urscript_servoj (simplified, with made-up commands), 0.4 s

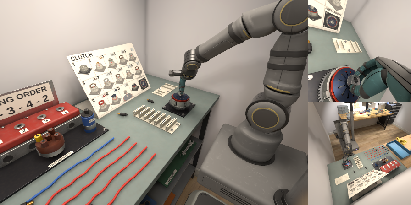R joints 6 -1 -5 131 -51 37 89, 406 -141 96, 0 0 -100, 48 -88 0, 19, tips 13 24 104, 20 57 105, 5 55 104. Torso joints 493. Base. Camera 121 536 452, 48 -72 -51, -82 -57 3
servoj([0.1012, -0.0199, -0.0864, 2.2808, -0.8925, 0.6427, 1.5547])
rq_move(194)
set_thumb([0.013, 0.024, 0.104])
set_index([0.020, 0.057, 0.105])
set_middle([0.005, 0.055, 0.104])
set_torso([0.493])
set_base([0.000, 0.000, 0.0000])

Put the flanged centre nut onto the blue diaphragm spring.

servoj([0.1027, -0.0087, -0.0875, 2.2849, -0.9071, 0.6312, 1.5718])
rq_move(242)
set_thumb([0.015, 0.043, 0.098])
set_index([0.018, 0.046, 0.102])
set_middle([0.005, 0.048, 0.102])
